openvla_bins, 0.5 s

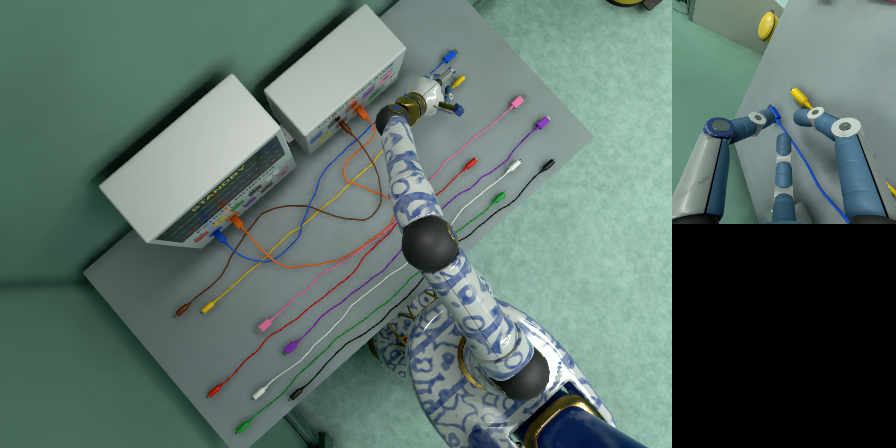R 266 -348 1239, 58 -52 63, -43 46 78, 25, tips 0 -20 147, 18 10 146, -18 10 147. Base. Camera 1274, 0 -8 -100

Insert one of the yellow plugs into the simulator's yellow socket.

131 127 138 128 128 131 46 128 128 128 128 128 128 128 128 128 128 128 128
